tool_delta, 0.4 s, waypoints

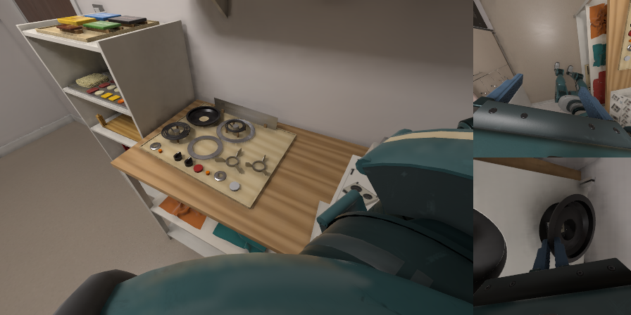R 723 443 335, 56 81 -18, 77 -58 -25, 10. L -413 71 0, 0 100 0, 83 0 56, 110. Base. Head -34 46. Camera 565, 0 72 70, 100 0 0

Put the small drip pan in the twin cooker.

R500495506500499501490 L500499500
